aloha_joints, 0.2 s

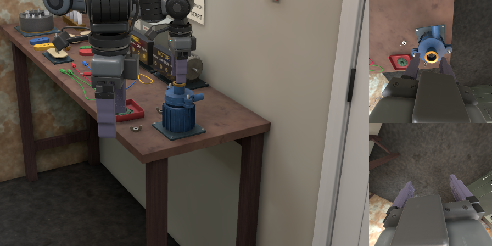R joints -34 98 14 101 -69 3 105, 363 -552 1175, 0 0 -100, 0 -100 0, 94. L joints 0 1 -15 97 8 -97 24, 420 157 993, 0 0 -100, 29 -96 0, 52. Torso joints 769. Base. Camera 557 -1520 1622, -6 90 -42, 100 8 1
[-0.004, 0.015, -0.268, 1.690, 0.143, -1.684, 0.420, 0.55, -0.598, 1.716, 0.252, 1.759, -1.205, 0.053, 1.830, 1.00, 0.769, 0.000, 0.000, 0.000]

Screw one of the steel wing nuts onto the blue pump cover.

[-0.024, 0.036, -0.267, 1.760, 0.203, -1.731, 0.510, 0.55, -0.598, 1.716, 0.253, 1.758, -1.205, 0.054, 1.830, 1.00, 0.768, 0.000, 0.000, 0.000]
